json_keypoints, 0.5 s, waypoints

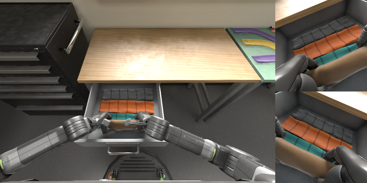R 301 5 694, -19 30 -94, 98 0 -20, 18, tips 15 30 124, 21 64 125, 4 63 125, -13 61 122, -28 61 109. L 301 142 694, -18 -31 -93, -98 0 19, 17, tips 15 -32 123, 21 -63 125, 4 -65 124, -12 -61 122, -28 -63 109. Base. Head 0 52. Camera 105 1 1322, 55 0 -84, 0 -100 0
{"right": {"points": [323.5, -30.8, 806.7, 282.2, 5.0, 698.2, 319.8, 5.1, 690.7], "thumb": [15.0, 30.0, 124.4], "index": [21.3, 63.7, 125.2], "middle": [4.0, 63.0, 124.7], "ring": [-12.7, 61.2, 122.4], "little": [-27.7, 60.9, 108.8]}, "left": {"points": [322.5, 179.2, 805.6, 282.6, 141.6, 697.3, 318.6, 141.6, 690.2], "thumb": [14.9, -32.5, 122.9], "index": [21.2, -63.4, 124.6], "middle": [4.4, -65.0, 124.1], "ring": [-12.3, -60.7, 122.1], "little": [-27.7, -62.8, 109.5]}, "base": [0.0, 0.0, 0.000], "head": [0.000, 0.907]}

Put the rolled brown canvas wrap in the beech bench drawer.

{"right": {"points": [320.8, -30.2, 796.8, 278.9, 4.8, 689.3, 301.8, 4.8, 683.0], "thumb": [15.6, 38.6, 122.4], "index": [21.1, 59.5, 124.8], "middle": [4.0, 63.4, 124.6], "ring": [-12.3, 59.2, 122.0], "little": [-27.2, 60.3, 108.7]}, "left": {"points": [320.3, 179.1, 796.5, 279.3, 141.3, 689.7, 300.3, 141.4, 683.8], "thumb": [15.7, -36.4, 121.9], "index": [21.1, -61.3, 124.1], "middle": [4.4, -64.9, 124.2], "ring": [-12.3, -61.4, 122.1]}, "base": [0.0, 0.1, 0.000], "head": [-0.002, 0.906]}
